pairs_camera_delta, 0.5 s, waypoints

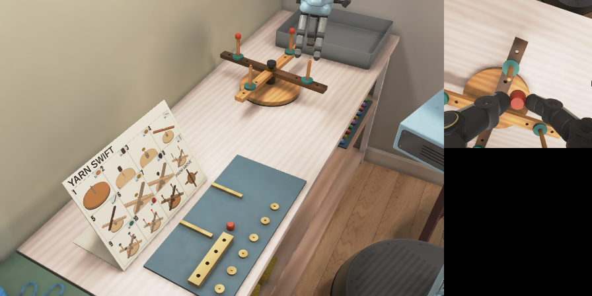R 300 -361 1548, 0 76 65, -28 62 -73, 17, tips 0 -22 175, 30 97 176, 0 19 177, -30 95 176. Base. Camera 1006, -1 -76 -65

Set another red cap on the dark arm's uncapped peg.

position x=+4 y=+3 z=+20 rotation rx=+0.5 ry=+0.7 rz=+0.0 grip=-14 thumb thumb_x=+0 thumb_y=+7 thumb_z=-2 index index_x=+0 index_y=+0 index_z=+0 middle middle_x=+0 middle_y=-10 middle_z=-4 ring ring_x=+0 ring_y=+0 ring_z=+0 | base forward=+0 left=+0 turn_left=+0.0
